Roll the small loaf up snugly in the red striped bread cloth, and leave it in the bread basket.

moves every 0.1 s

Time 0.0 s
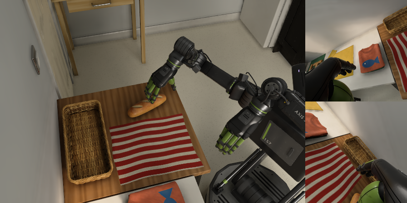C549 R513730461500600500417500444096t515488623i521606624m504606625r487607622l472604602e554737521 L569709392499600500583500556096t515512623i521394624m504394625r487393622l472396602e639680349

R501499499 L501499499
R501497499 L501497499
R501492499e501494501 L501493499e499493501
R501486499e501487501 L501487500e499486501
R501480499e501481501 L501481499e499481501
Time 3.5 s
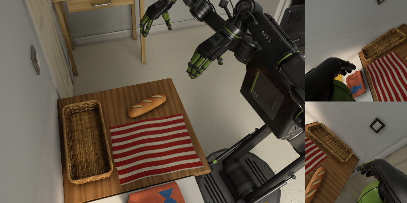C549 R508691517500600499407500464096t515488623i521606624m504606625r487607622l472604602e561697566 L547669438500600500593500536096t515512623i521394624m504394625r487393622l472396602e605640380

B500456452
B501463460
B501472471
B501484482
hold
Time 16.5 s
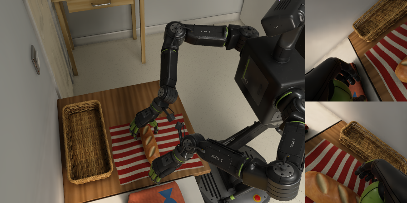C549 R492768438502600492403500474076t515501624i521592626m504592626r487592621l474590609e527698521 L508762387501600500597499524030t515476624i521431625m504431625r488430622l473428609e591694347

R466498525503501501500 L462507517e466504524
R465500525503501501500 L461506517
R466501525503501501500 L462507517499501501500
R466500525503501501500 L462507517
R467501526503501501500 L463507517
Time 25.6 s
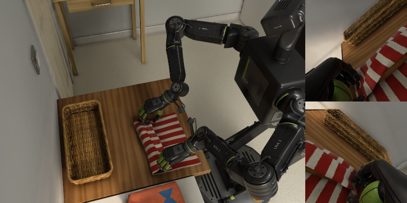C549 R497779463480598495405479477031t515524624i521570625m504570625r488570621l472571609e529705540 L517779407480598495595521523031t515476624i521430625m504431625r488432622l472429609e583707352

R501496500 L501496501l501498500
R500485500 L501486501r500499500
R502473501 L501476500e503483498
R511470503500500498500 L507472501500500499500
R522475506501500496500 L515474504501500497500
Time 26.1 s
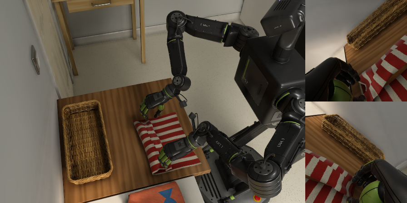C549 R500769464481598495405481477030t515524625i521570625m504570625r488570621l473572609e530699542 L518770407481598495595520523030t515476625i521431626m504430625r487430622l472428609e584701351

R533486508502500494500 L525483507501500494500
R540496510502500493500 L534494508502500493500e506491497
R543501511502500492500 L538500509502500492500e506495496
R544501511502500492500 L539501510502500492500e504497498
R544501511502500492500 L538501510502500492500
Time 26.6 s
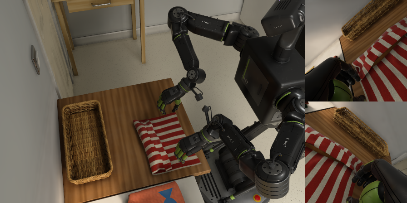C549 R523767469494600499403494477030t515524625i521570625m504570625r488570621l473572609e531696546 L537768412494600499597507523030t515476625i521431626m504430625r487430622l472428609e588697349

R541500510502500493500 L535500509501500492500
R526501506 L523501505
R509500502501500498500 L509500502500500498500
hold
hold
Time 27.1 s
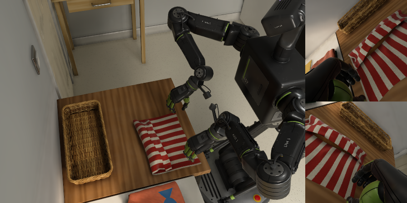C549 R531768471500600501403500477030t515524625i521570625m504570625r488570621l473572609e531696545 L545768414500600500597500523030t515476625i521431626m504430625r487430622l472428609e588697348

R501499500
hold
L501499501
L501499501
L501499501
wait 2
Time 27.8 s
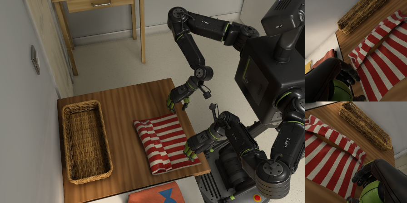C549 R531768471500600501403500477030t515524625i521570625m504570625r488570621l473572609e531696545 L545768414500600500597500523030t515476625i521431626m504430625r487430622l472428609e588697349

R493511502t500491499i500509500m500509500r500509500l500508500e500504502 L497511503t500509500i500491500m500491500r500491500l500491500
R485522503e500510504 L493523506
R482527504t500493500l500507500 L492528507
R483525503 L493525506
R490521502 L496520504
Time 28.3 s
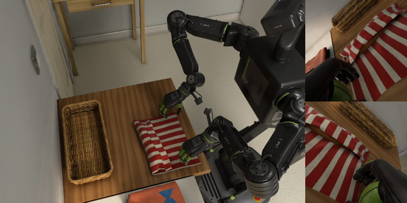C549 R524778472500600501403500477048t515515624i521578625m504578625r488579622l473581609e531701546 L542779416500600500597500523047t515484625i521422626m504422625r487421622l472420609e583704352

R497517501 L499515501e495508503
R500514501 L501512500
R501512500 L501510500
R501506500 L501506501
Lt501500499
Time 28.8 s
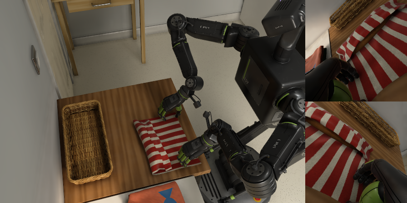C549 R523784472499600500403499477047t514515625i521578625m504578625r488579622l473581609e531706546 L541784417499600500597501523047t514484625i521422625m504422625r487421622l472419609e581707353

hold
Rt501500500
Rm500501501 Li501499500m501500500
Rt501506500i500496501m500496501r500495500l500495500 Lt501495500i501505500m501505500r500505500l500504500
R501504501t501505500
Ri500495500m500496500r500495500l500495500 L501503500i500505500m500504500r500505500l500505500
R502504501t500505500i500494500m500495500r500495500l500495500 Lt500496500i500505500m499504500r500505500l500505500
